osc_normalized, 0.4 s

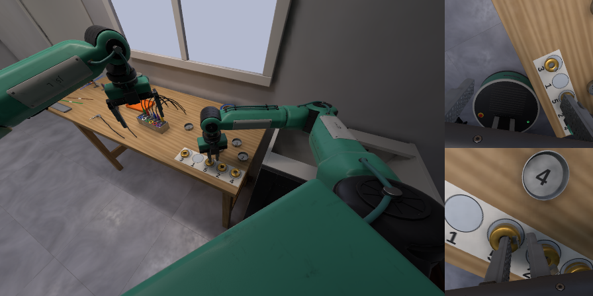R 497 -197 31, -1 0 -100, -24 -97 0, 20. L 615 0 241, 0 0 -100, 0 -100 0, 110. Camera 125 -39 555, 58 -32 -75, -48 -88 0

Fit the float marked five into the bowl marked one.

[0.000, 0.002, -0.010, -0.006, -0.009, 0.000, 0.99, 0.000, 0.000, 0.000, 0.000, 0.000, 0.000, -1.00]
